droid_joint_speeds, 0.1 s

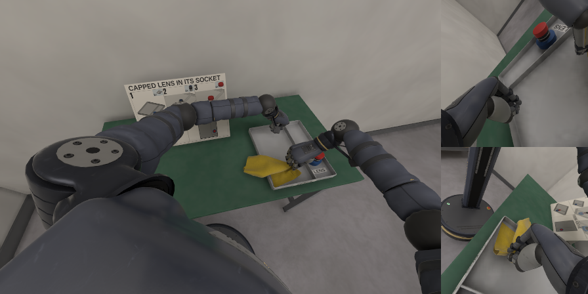R joints 66 14 -78 56 104 -87 -100, 523 -41 55, 0 0 -100, -73 68 0, 0, tips 17 36 123, 22 48 125, 3 43 123, -12 47 122, -27 49 109. L joints 57 26 -67 72 52 -50 -3, 663 110 56, 11 12 -99, -73 68 1, 0, tips 13 -42 122, 22 -50 126, 3 -50 125, -13 -51 122, -27 -53 110. Torso joints 737. Base. Head 36 56. Camera 108 42 636, 45 33 -83, 58 -81 0

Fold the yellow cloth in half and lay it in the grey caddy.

[-0.03, -0.14, 0.01, -0.53, -0.03, -0.06, -0.40, 1.00, 0.000, 0.000, 0.000, 0.000, 0.000, 0.000, 0.000, 0.000, 0.000, 0.000, 0.000, 0.000, 0.000, 0.000, 0.000, 0.01, -0.31, -0.03, -0.53, 0.04, 0.20, -0.20, 1.00, 0.000, 0.000, 0.000, 0.000, 0.000, 0.000, 0.000, 0.000, 0.000, 0.000, 0.000, 0.000, 0.000, 0.000, 0.000, 0.000, 0.000, 0.000, 0.00, 0.00, 0.00]
